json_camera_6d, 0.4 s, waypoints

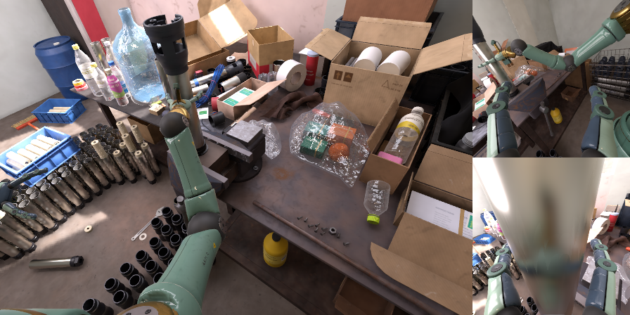R -151 -184 693, -3 -64 77, 100 -8 -2, 83, tips 0 -49 96, 0 49 97. L -412 73 494, 99 -8 6, 10 91 -41, 83, tips 0 50 96, 0 -49 97. Camera 1425, -8 -70 -71
{"right": {"position": [-0.151, -0.184, 0.693], "rotation": [-0.074, -0.764, -0.640, 0.997, -0.079, -0.022], "gripper": 0.083, "thumb": [0.000, -0.049, 0.096], "index": [0.000, 0.049, 0.097]}, "left": {"position": [-0.412, 0.073, 0.494], "rotation": [0.025, -0.418, -0.908, 0.100, 0.905, -0.413], "gripper": 0.083, "thumb": [0.000, 0.050, 0.096], "index": [0.000, -0.049, 0.097]}}

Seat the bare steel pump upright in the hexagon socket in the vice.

{"right": {"position": [-0.149, -0.147, 0.649], "rotation": [-0.074, -0.765, -0.640, 0.997, -0.079, -0.021], "gripper": 0.083, "thumb": [0.000, -0.050, 0.096], "index": [0.000, 0.049, 0.097]}, "left": {"position": [-0.412, 0.073, 0.494], "rotation": [0.026, -0.417, -0.909, 0.100, 0.905, -0.412], "gripper": 0.083, "thumb": [0.000, 0.050, 0.096], "index": [0.000, -0.049, 0.097]}}
